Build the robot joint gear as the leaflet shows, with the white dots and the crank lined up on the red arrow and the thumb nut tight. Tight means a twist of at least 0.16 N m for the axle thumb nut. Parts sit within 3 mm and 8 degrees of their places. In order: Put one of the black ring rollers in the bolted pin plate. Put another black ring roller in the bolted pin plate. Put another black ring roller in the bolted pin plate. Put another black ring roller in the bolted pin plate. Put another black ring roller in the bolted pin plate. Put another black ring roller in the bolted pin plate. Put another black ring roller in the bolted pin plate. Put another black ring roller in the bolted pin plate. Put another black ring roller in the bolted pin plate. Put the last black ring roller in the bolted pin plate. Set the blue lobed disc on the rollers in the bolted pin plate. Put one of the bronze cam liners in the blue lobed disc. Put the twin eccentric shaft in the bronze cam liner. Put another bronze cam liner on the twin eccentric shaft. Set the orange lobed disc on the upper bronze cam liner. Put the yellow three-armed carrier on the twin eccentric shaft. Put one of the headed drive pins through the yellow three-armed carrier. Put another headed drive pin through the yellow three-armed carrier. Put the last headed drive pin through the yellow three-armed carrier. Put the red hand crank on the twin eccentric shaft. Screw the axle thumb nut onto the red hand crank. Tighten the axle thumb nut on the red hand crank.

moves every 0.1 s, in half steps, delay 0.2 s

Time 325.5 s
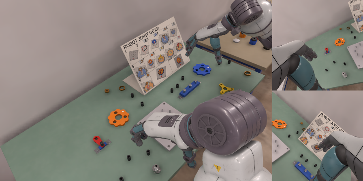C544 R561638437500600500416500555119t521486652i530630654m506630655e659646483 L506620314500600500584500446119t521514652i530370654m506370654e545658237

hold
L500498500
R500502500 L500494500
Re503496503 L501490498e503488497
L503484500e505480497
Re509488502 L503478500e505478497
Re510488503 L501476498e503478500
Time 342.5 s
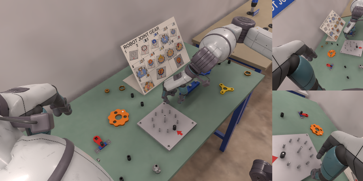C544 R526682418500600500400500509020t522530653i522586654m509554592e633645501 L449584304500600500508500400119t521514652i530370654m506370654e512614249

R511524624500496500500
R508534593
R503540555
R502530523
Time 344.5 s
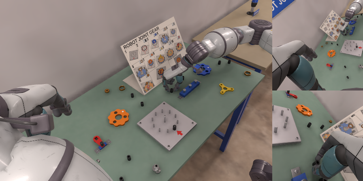C544 R528698449500600500400500505003t522542653i524576655m509554593e654654506 L449584304500600500508500400119t521514652i530370654m506370654e512614249

R480458468500506500500t501507498i501494498m500500496e458474494
R459454434500510500500t501509497i501491497e422476484
R440464403500516500500i501492498m500500496e384480470
R432472385503518500500i501492498m500500496e361480457
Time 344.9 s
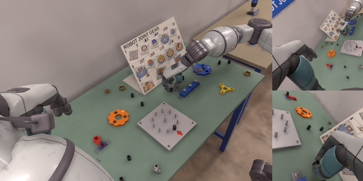C544 R526692444500600500400500508001t521543653i524575654m509554590e646650505 L449584304500600500508500400119t521514652i530370654m506370654e512614249

R430472384503520500500t501508498m500500496e359478447
R429468385502518501500m500500496e364476438
R437474392502518501500m500500496e376478433
R455500420502512501500e413492448
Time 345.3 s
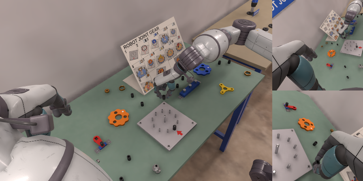C544 R512686420501600500402501521001t521543653i524574654m509555585e617646494 L449585304500600500508500400119t521514652i530370654m506370654e511614249

R473524454500508500500m500500496e452508467
R489528483e482514487
hold
Rm500501498
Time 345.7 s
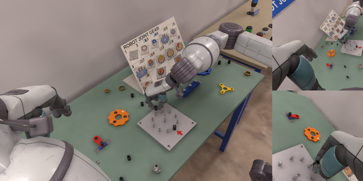C544 R503687405501600500404501530001t521543653i524574654m509555581e604646486 L449585303500600500508500400119t521514652i530370654m506370654e512614249

hold
R501500498
hold
R503504500
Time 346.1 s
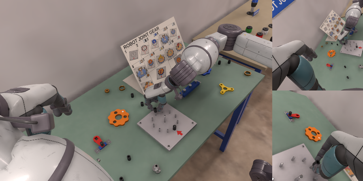C544 R503687406501600500404501529001t521543653i524574654m509556579e604646486 L449584304500600500508500400119t521514652i530370654m506370654e512614249

R503510500
R503518500
R500532500
R500542500
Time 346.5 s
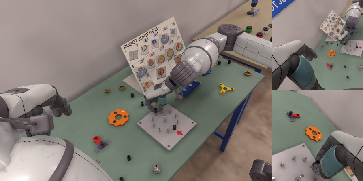C544 R504689405501600500404501529001t521543653i524574654m509556578e604647486 L449584304500600500508500400119t521514652i530370654m506370654e512614249

R500532500
hold
hold
hold
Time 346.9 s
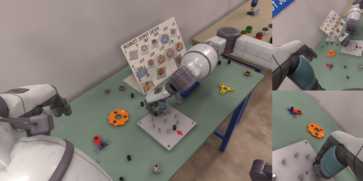C544 R504695405500600500404500529001t521543653i524574654m509556578e605651486 L449584304500600500508500400119t521514652i530370654m506370654e512614249

R500502500500498500500t502506498i501494498
Rt500502500i500498500
Rt500499500i500501500
R500502500500502500500
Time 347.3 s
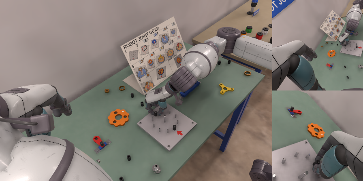C544 R504695405500600500404500529002t521543653i524574654m509556578e605651486 L449584304500600500508500400119t521514652i530370654m506370654e512614249

Rt500499500i500501500
Rt500499500i500501500
Rt500497500i499503500
R502496501t500492500i499507500m500499503
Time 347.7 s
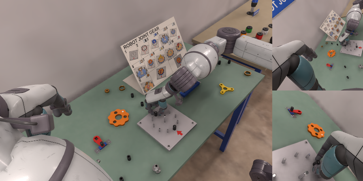C544 R504695405500600500404500529004t521541653i524576655m509556578e605651486 L449584304500600500508500400119t521514652i530370654m506370654e512614249

R506470505t501490500i499509500m500500505e505478504
R518448515m500499510e518466515
R553456542e556476536
R590482570500498500500m500501505e600494558
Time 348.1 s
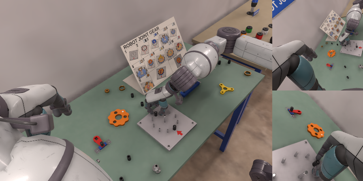C544 R504691406500600500404500529016t521533653i523584655m509555582e606647487 L449585304500600500508500400119t521514652i530370654m506370654e512614249

R608494589m500500503e631502568
R612500591498498499500m500500503e640506563
R611502588498498499500m500499504e650506555
R610500587498498499500e657502546
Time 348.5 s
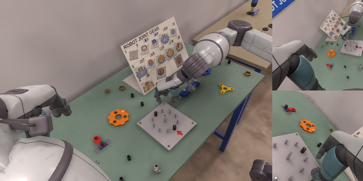C544 R523687421499600500404499529019t521531653i523586655m509555590e631647500 L449584304500600500508500400119t521514652i530370654m506370654e512614249

R611500588500498497500e663498536
R610500590500498497500e664500523
R610500590498498499500e670500509
R611502588498498499500e677498497
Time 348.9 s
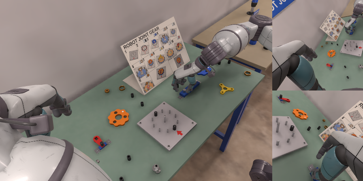C544 R546687440499600500404499527019t521531653i523586655m509554593e665647508 L449584304500600500508500400119t521514652i530370654m506370654e512614249

R611500588e676494483
R611500588500498497500e673490471
R608500589498498499500e669488457
R608500589
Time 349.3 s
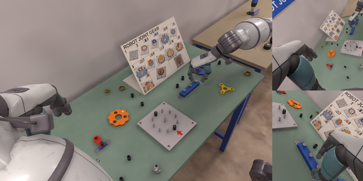C544 R569687459499600500403499526019t521531653i523586655m509554593e702646505 L449584304500600500508500400119t521514652i530370654m506370654e512614249

R608502589500498500500
R611502588
R610500587498498499500e627486424
R608500589e612490422
